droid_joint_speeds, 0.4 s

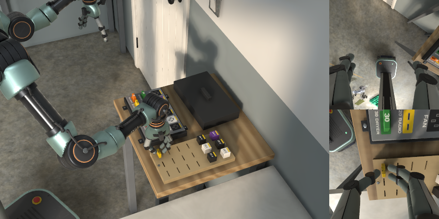R joints -3 46 92 44 -85 28, 417 -488 34, 5 -2 -100, 89 -45 5, 16, tips 0 -17 146, 12 16 146, -12 16 147. L joints 48 -20 62 -14 -111 100, 616 69 196, 0 0 -100, 0 -100 0, 126, tips 0 75 145, 12 -74 147, -12 -74 147. Torso joints 856. Base. Camera -319 -1155 1243, 53 46 -71, 66 -75 1

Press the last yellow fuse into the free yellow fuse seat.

[-0.01, -0.04, -0.06, -0.04, 0.05, -0.04, 0.88, 0.000, 0.000, 0.000, 0.000, 0.000, 0.000, 0.000, 0.000, 0.000, -0.01, -0.01, 0.01, -0.01, -0.01, 0.00, 0.00, 0.000, 0.000, 0.000, 0.000, 0.000, 0.000, 0.000, 0.000, 0.000, 0.000, 0.000, 0.000, 0.000]
